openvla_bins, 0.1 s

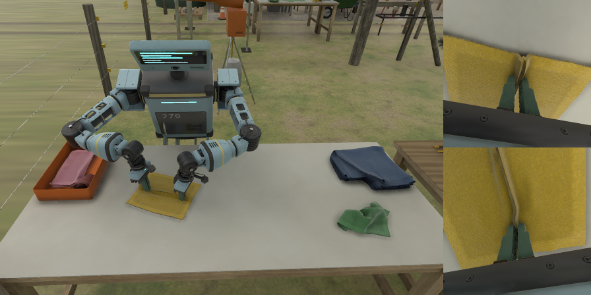R -345 188 1299, 16 84 52, -31 54 -78, 5. L -176 221 1256, -18 77 61, -30 55 -78, 9. Base. Camera 931, 1 -81 -58

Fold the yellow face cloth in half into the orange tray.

128 128 128 128 128 128 8 128 128 128 128 128 128 20 128 128 128
